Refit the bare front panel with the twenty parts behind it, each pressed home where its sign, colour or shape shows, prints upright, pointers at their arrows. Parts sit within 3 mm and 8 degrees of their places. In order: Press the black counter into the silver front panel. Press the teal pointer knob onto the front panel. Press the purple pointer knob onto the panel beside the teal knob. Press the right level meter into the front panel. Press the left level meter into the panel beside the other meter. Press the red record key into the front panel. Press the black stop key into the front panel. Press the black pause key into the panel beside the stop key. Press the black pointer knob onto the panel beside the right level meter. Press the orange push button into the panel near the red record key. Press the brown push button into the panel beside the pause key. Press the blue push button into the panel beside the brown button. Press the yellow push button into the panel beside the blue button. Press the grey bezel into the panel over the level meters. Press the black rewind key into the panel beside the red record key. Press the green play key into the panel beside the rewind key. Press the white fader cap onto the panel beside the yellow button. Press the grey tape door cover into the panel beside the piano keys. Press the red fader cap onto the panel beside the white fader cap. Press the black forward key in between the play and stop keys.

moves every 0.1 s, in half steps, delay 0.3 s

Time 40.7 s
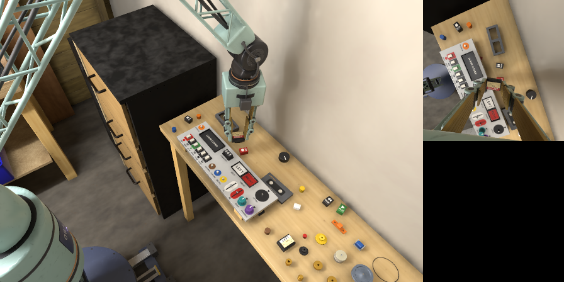C551 R517707423497600499600503503045e449535388

R521516423488570500500
R514516448488556500500
R507516470490540500500
R504512488492524500500
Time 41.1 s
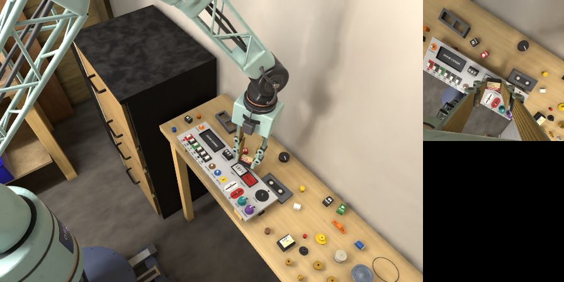C551 R523709400492600496582505443045e456537376

R502506496496512498500
R500502500
hold
R500500500500500500500
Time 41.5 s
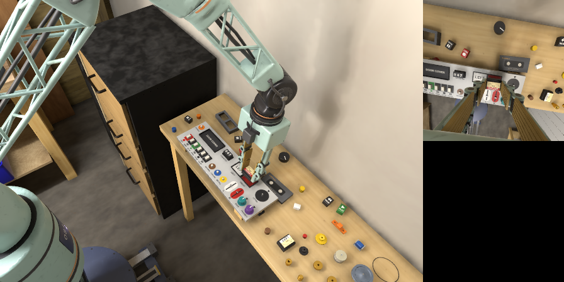C551 R525712392490599493559501419045e460539373

hold
hold
hold
R500512500500500502500
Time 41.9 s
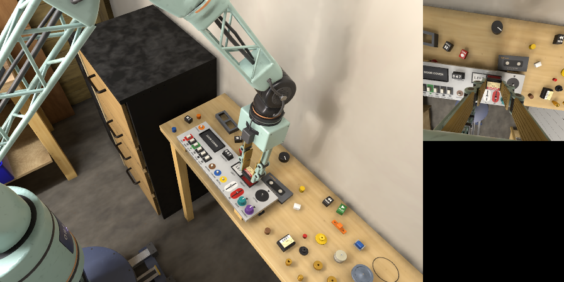C551 R525712392491599493558500418045e460539374

R500524500
R500528500
R500520500
R500512500
R500508500
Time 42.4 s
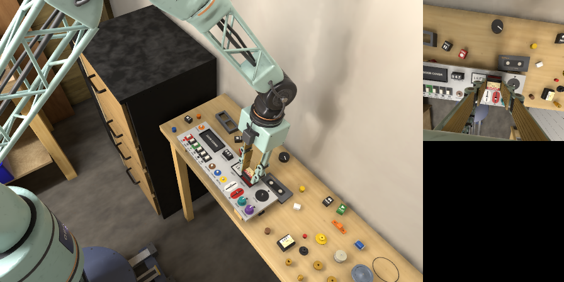C551 R525715392490599493558500418045e461541374

R498508500
R500508500
R500506500
hold
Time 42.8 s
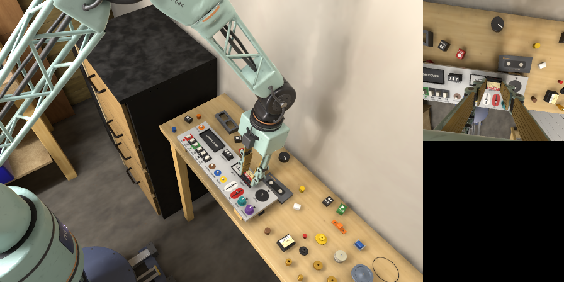C551 R525718392490599493558500418045e463543375

hold
R500500500500500500510
R500500500500500500508
hold
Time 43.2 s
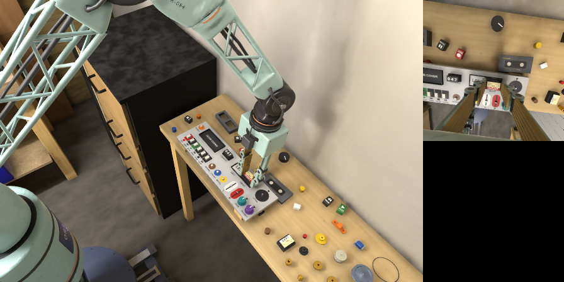C551 R525719392490599493558500418045e464543375

hold
R500496500
R500478500
R500462500500500498500
R498468500508500490500
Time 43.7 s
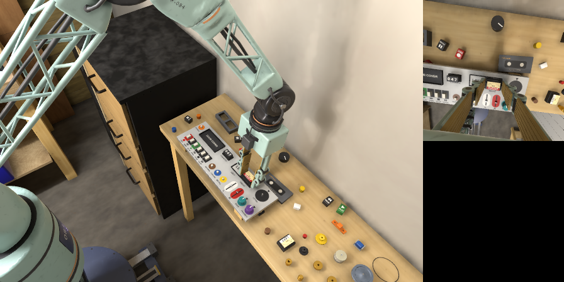C551 R525719392490599493558500418053e464543375

R496490498515500483500
R498500496511500484500
hold
R502500502
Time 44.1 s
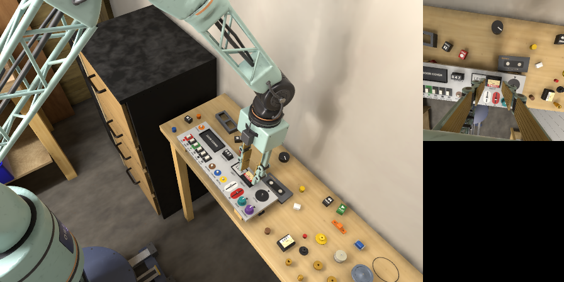C551 R525714392493600495558500418053e459539373

R500500500500500500460
R500500500500500500460
R500500500500500500460
R500500500500500502460
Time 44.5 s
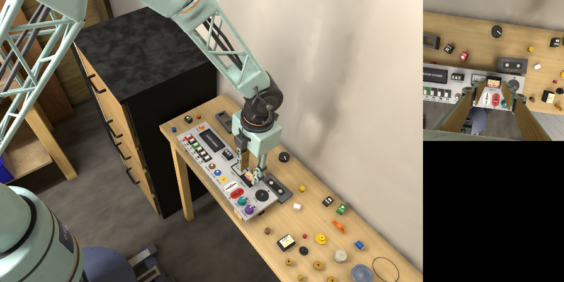C551 R525714391500600500558500418053e457535371

R500500500500500500472
R500500500500500500500
hold
hold
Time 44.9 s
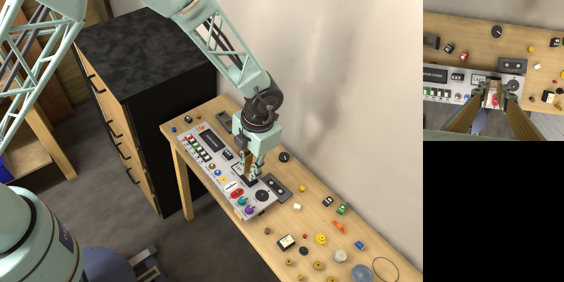C551 R525714391500600500558500418014e457535371

R500502500
R500510500
R500518500
R500520500
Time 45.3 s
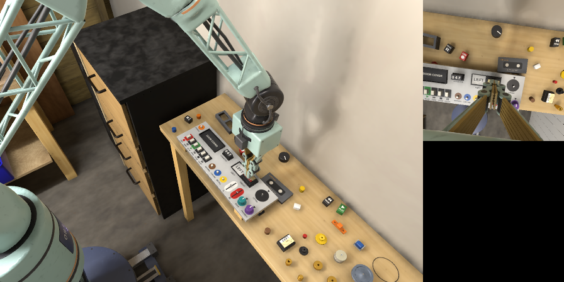C551 R525714391500600500558500418000e457535371

R500518500
R500516500
R500522500
R500528500
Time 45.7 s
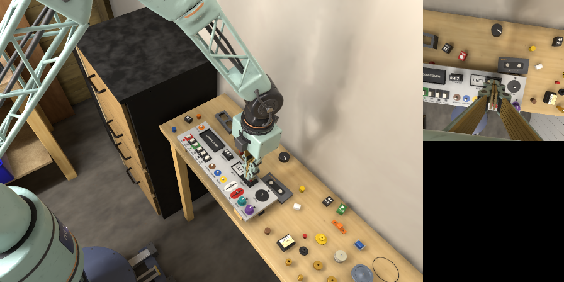C551 R525717391499600500558500418000e458537371

R500532500
R500536500
R500538500
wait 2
R500514500
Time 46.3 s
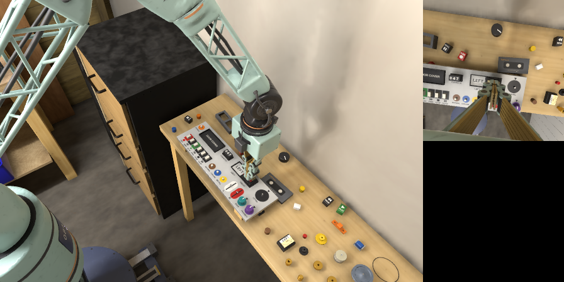C551 R525717391500600500558500418000e459537371

R500488500
R500448500
R504412492500500500540
R520416459500502500540
R537444423500502502540
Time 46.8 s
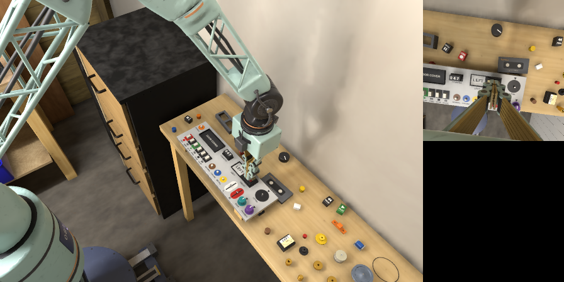C551 R525715391500600500558500418000e458537371

R550472400500504502540
R552486396
R552502394
R550510394498504500500
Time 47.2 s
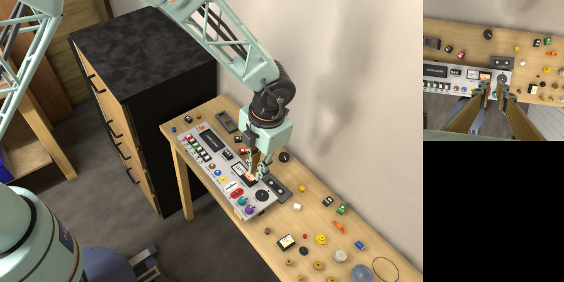C551 R530700381500600500557500418026e451529364

R550520396
R548530400
R541542413496502498500
R533550431496504498500
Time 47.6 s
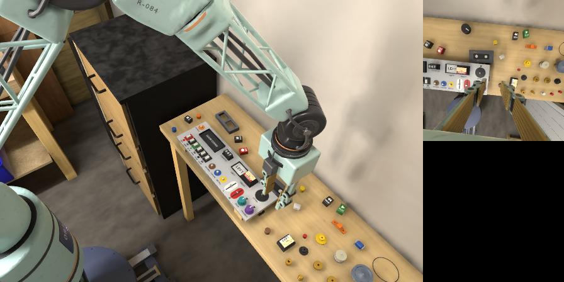C551 R541700359499600501555502416045e457532351

R522550455
R513546472
R504530490
R500516498
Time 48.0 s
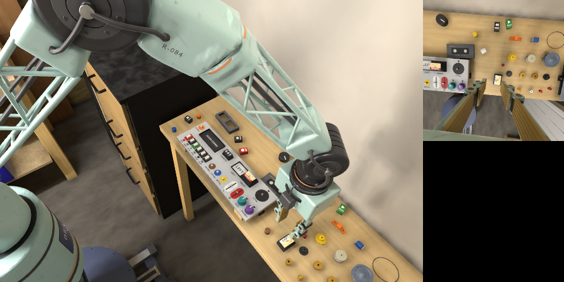C551 R549709342498600501553502415045e466540340

hold
hold
hold
hold
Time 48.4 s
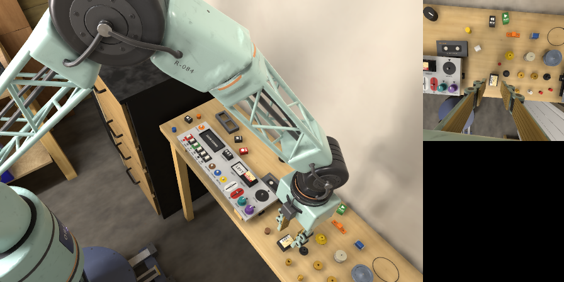C551 R550714340499600500553500415045e470544339

R500520500
R500540500
R500552500
R498546500
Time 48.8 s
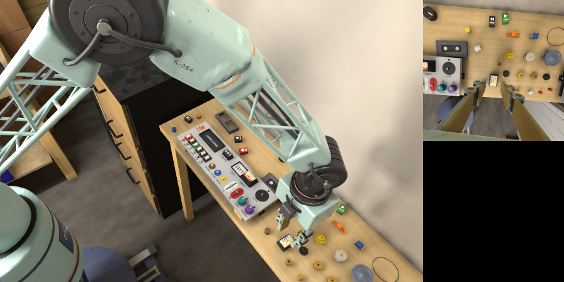C551 R550715340500600499553500415045e470544339

R498536500
R498530500
R500520500
R500512500
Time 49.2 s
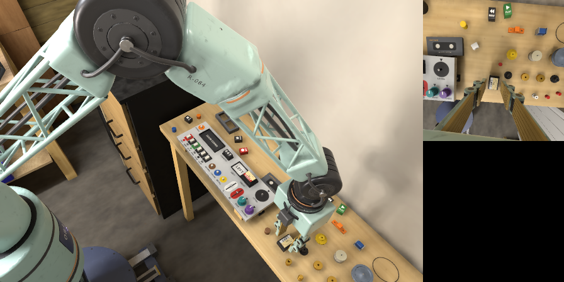C551 R550724340499600499553500415045e474549339

R500506500
hold
hold
R500500500500500500479
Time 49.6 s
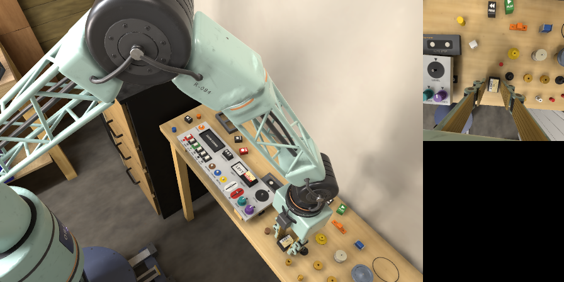C551 R550728340499600499553500415045e476551339

hold
hold
hold
hold
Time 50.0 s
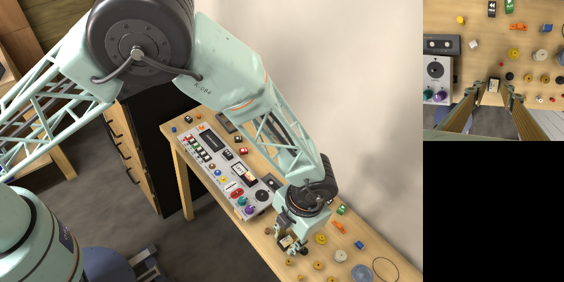C551 R550729340499600499553500415039e477552339

hold
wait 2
R500474500
R498448504500496500500
R487426522500476500500
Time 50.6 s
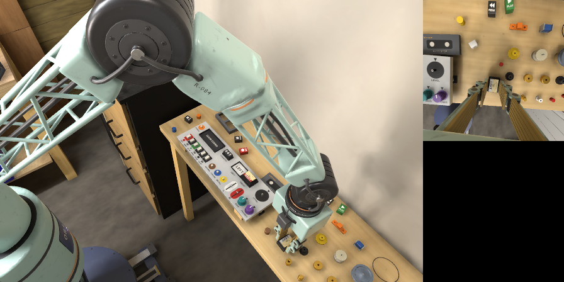C551 R550729340499600499553500415033e477552339

R478428545500452500500
R463440575500436502500
R453456594500432504500
R448474604500432504500
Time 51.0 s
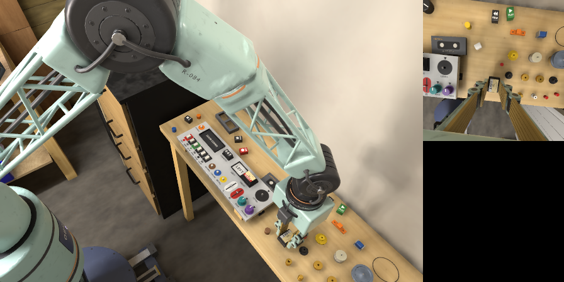C551 R549719341500600500559500419033e471545340

R444482606502432504500
R444490606504432502500
R444494606504434502500
R444500606502434504500
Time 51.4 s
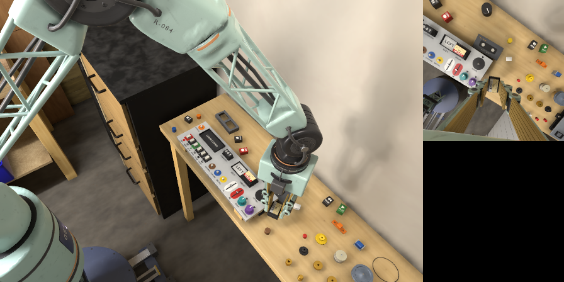C551 R540709360501600498590499457033e461536351

R446506606502432504500
R450512598502434504500
R457516582504440502500
R470520559504450502500
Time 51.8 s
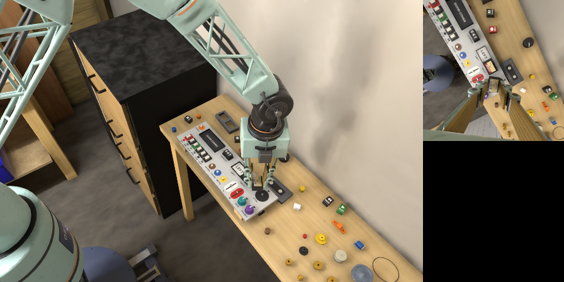C551 R528708382501600498600499505033e454532365

R481520537504462502500
R491516518504476502500
R498510506502488502500
R500504500
